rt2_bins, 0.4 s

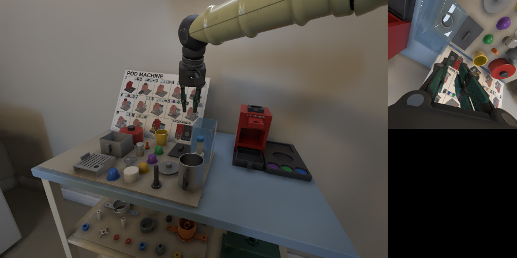R 874 -97 185, 35 9 -93, -28 96 -1, 24. Camera 279 -238 341, 91 18 -38, 22 -97 7

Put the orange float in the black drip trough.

0 104 194 97 135 104 151 201
